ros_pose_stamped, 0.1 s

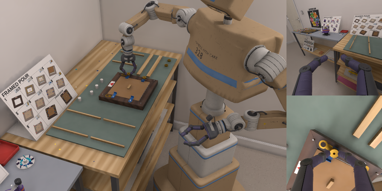R 233 -563 863, 0 0 -100, -93 37 0, 18, tips 0 -18 145, 0 17 145. L 331 179 969, 91 -33 -27, -34 -94 0, 34, tips 0 25 146, 0 -25 146. Base. Camera 969 905 1937, -40 -69 -61, -87 50 1
right_pose: {position: {x: 0.2334, y: -0.5628, z: 0.8628}, orientation: {x: 0.561, y: -0.828, z: 0.000, w: 0.002}}
right_gripper: {position: 0.0181}
right_thumb: {thumb_x: 0.0000, thumb_y: -0.0179, thumb_z: 0.1451}
right_index: {index_x: 0.0000, index_y: 0.0168, index_z: 0.1455}
left_pose: {position: {x: 0.3307, y: 0.1789, z: 0.9693}, orientation: {x: 0.784, y: -0.137, z: 0.596, w: 0.104}}
left_gripper: {position: 0.0338}
left_thumb: {thumb_x: 0.0000, thumb_y: 0.0251, thumb_z: 0.1456}
left_index: {index_x: 0.0000, index_y: -0.0253, index_z: 0.1462}
base: {forward: 0.0000, left: 0.0000, turn_left: 0.000}

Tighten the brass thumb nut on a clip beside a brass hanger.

right_pose: {position: {x: 0.2332, y: -0.5627, z: 0.8632}, orientation: {x: 0.348, y: -0.938, z: 0.002, w: 0.002}}
right_gripper: {position: 0.0033}
right_thumb: {thumb_x: 0.0000, thumb_y: -0.0028, thumb_z: 0.1388}
right_index: {index_x: 0.0000, index_y: -0.0059, index_z: 0.1353}
left_pose: {position: {x: 0.3305, y: 0.1789, z: 0.9694}, orientation: {x: 0.784, y: -0.136, z: 0.596, w: 0.105}}
left_gripper: {position: 0.0343}
base: {forward: 0.0001, left: 0.0000, turn_left: 0.000}
